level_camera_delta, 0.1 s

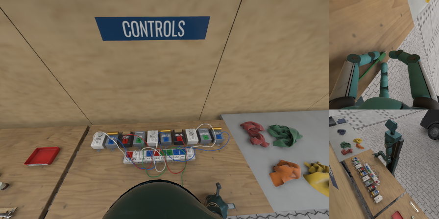R 334 797 37, 71 70 2, 38 -35 -86, 27, tips 0 -22 152, 19 11 152, -19 11 152. Base. Camera 827, 0 72 70, 100 0 0

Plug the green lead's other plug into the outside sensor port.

R506512500500500500499t500502500i500500500m500500500
